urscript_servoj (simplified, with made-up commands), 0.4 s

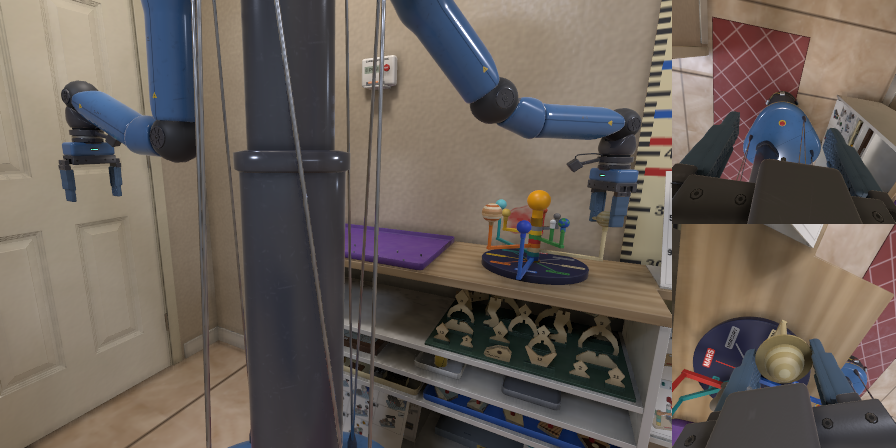R joints 92 34 54 0 -88 5, 72 -780 154, 0 0 -100, -99 13 0, 56. L joints 54 -6 119 1 -112 -3, 277 452 225, 2 2 -100, 76 -65 0, 94. Torso joints 808. Base. Camera -704 6 339, 97 -15 -21, -15 -99 -1
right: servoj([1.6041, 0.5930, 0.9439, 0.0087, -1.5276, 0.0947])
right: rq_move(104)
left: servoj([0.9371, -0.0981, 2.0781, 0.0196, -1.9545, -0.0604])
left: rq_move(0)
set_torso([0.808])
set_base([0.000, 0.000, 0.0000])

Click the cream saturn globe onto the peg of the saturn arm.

right: servoj([1.6050, 0.5764, 0.9999, 0.0094, -1.5594, 0.0910])
right: rq_move(131)
left: servoj([0.9412, -0.0943, 2.0738, 0.0209, -1.9553, -0.0638])
set_base([0.000, 0.000, 0.0001])
